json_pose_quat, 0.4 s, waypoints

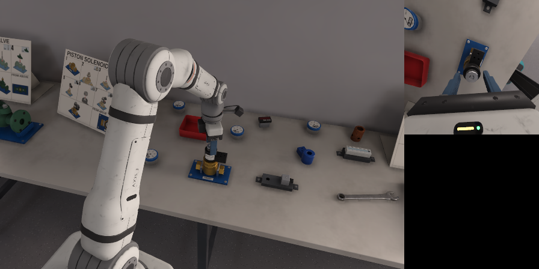R 567 -31 144, 0 0 -100, -82 -57 0, 54. Base. Camera -113 -298 849, 68 30 -67, 41 -91 1
{"arm": {"position": [0.567, -0.031, 0.144], "rotation": [0.000, 0.885, -0.465, -0.001], "gripper": 0.054}, "base": [0.000, 0.000, 0.000]}

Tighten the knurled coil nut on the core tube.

{"arm": {"position": [0.567, -0.032, 0.143], "gripper": 0.014}}
